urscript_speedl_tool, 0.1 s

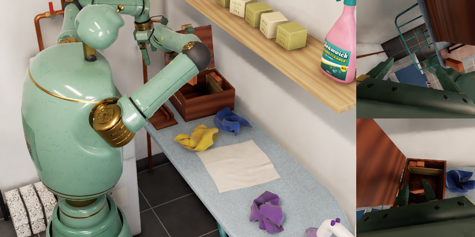R 42 945 1690, 49 75 45, 68 0 -73, 34. L -121 984 1837, 17 98 -3, -18 0 -98, 110. Base. Camera 2016, -1 58 82, 100 1 0

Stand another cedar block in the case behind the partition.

speedl(in_tool([0.042, 0.024, 0.040, -0.34, -0.02, 0.40]), a=5) # right
rq_move(217) # right
speedl(in_tool([0.000, 0.000, 0.000, 0.00, 0.00, 0.00]), a=5) # left
rq_move(0) # left
set_base([0.000, 0.000, 0.00])
